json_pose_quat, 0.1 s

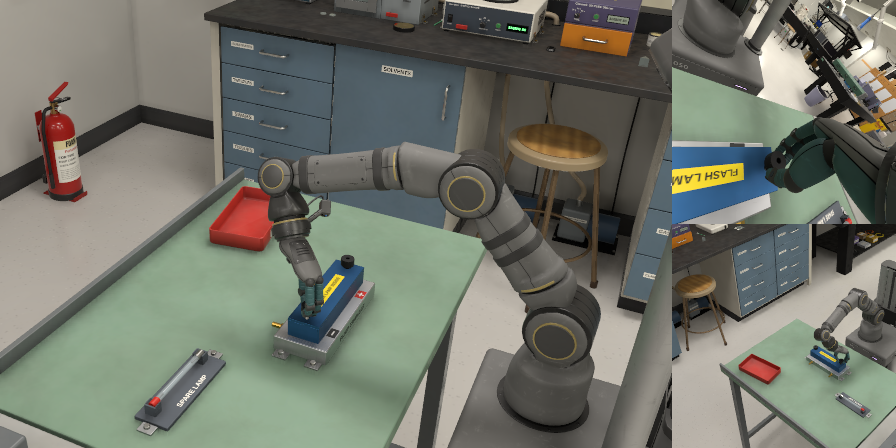R 456 83 93, 0 0 -100, -71 70 0, 17, tips 13 24 104, 18 55 105, 3 52 105. Base. Camera 43 1015 842, 32 -80 -50, -92 -40 5
{"arm": {"position": [0.456, 0.083, 0.093], "rotation": [0.001, -0.386, 0.923, 0.001], "gripper": 0.017, "thumb": [0.013, 0.024, 0.104], "index": [0.018, 0.055, 0.105], "middle": [0.003, 0.052, 0.105]}, "base": [0.000, 0.000, 0.000]}

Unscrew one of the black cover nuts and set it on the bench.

{"arm": {"position": [0.456, 0.084, 0.096], "rotation": [0.001, -0.367, 0.930, 0.000], "gripper": 0.002, "thumb": [0.014, 0.039, 0.099], "index": [0.017, 0.044, 0.102], "middle": [0.004, 0.047, 0.103]}}
